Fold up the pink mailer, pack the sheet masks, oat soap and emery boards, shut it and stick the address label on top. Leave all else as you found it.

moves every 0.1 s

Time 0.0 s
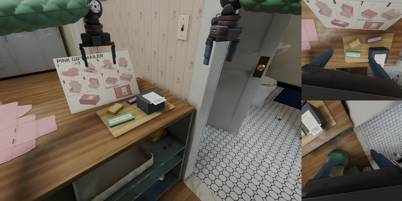C532 R569539387500600500592500539110e666497306 L444546403500600500592500538110e366508304 E478531

R500498498 L499498498
R499497498
R499494499e496494505 L499495499e504500505
R499490499e497489505 L500490499e504495505
R500486498e497485504 L500486498e504490505
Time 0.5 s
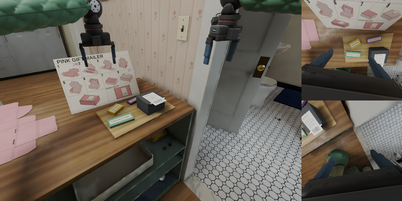C532 R569538387500600500592500539110e665496306 L444546403500600500592500538110e366507304 E478531

R500482498e497482504 L500483498e504487505
R500478498e496478505 L499479498e504485505
R499474499e496475505 L499474499e505481505
R499472498e495474504 L499472499e505480505
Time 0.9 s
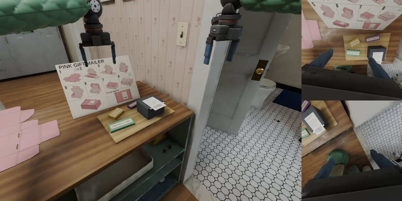C532 R570538387500600500592500539110e665496306 L444546403500600500592500538110e366507304 E478531

R499473498e496475504 L500473499e506481505
R500475498e496475504 L500475498e505482505
R500477499e496476505 L500477498e504482505
R500477499e496476505 L499477498e504482505
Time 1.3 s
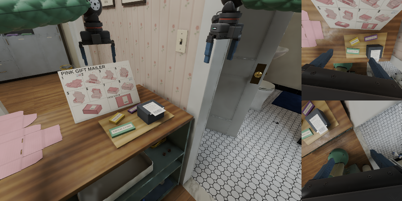C532 R569537387500600500592500539110e665496305 L444544403500600500592500538110e366508304 E478531

R499477498e496477505 L499477499e505482505
R499478498e497478505 L499478498e505484505
R500479498e497478505 L500479498e504484506
R500477498e497476505 L499478498e504482506
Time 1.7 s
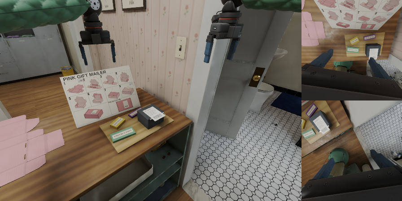C532 R569537387500600500592500539110e665496305 L444544402500600500592500538110e366508304 E478531

R500475498e496474505 L499475499e505480505
R499476498e496475505 L499476498e505481505
R499478498e496476505 L500478498e505483506
R499476498e496475505 L500477498e505482506
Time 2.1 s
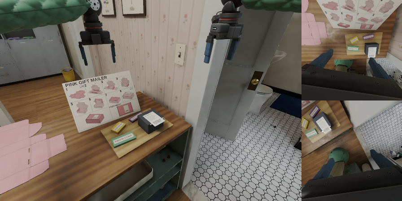C532 R569537387500600500592500539110e665496305 L444544402500600500592500538110e366508304 E478531

R500476499e496475505 L499476499e505481506
R500477498e496476505 L499477498e505482506
R499477498e496477505 L499477498e505483506
R499476498e496476505 L500477498e505482506
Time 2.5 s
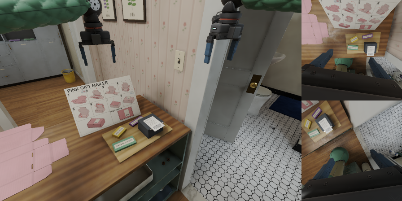C532 R569537387500600500592500539110e665496305 L444544402500600500592500538110e366508304 E478531

R499478498e496477506 L499478498e505483506
R500477498e496476505 L499478498e505483506
R500476498e496475505 L499476499e505481506
R500476498e496474505 L500476498e505480506
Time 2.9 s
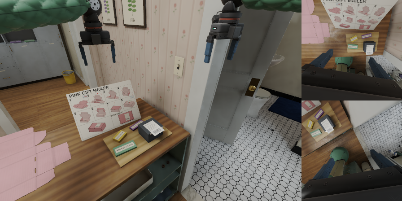C532 R570537387500600500592500539110e665496305 L444544402500600500592500538110e366508304 E478531

R499475498e496474506 L500475498e505480506
R499475498e495474506 L499476498e505481506
R499475498e495474505 L499476499e505481506
R499476498e496475505 L499476498e506481506
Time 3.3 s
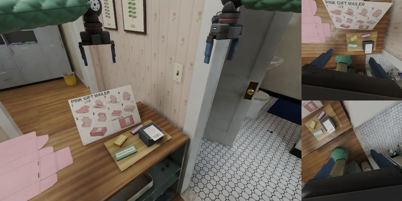C532 R569537387500600500592500539110e665496305 L444545402500600500592500538110e366508304 E478531

R499476498e496475505 L499476498e506482506
R500477498e496476505 L499477498e505483506
R500477498e496476505 L499477498e505482506
R500479498e496477506 L500480498e505483506
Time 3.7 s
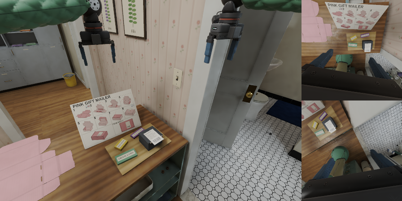C532 R570537387500600500592500539110e666497305 L444545402500600500592500538110e366508303 E478531

R499483498e497478507 L500483498e505484507
R499488498e497483507 L499488498e505490507
R499492498 L499492498e505496506
hold
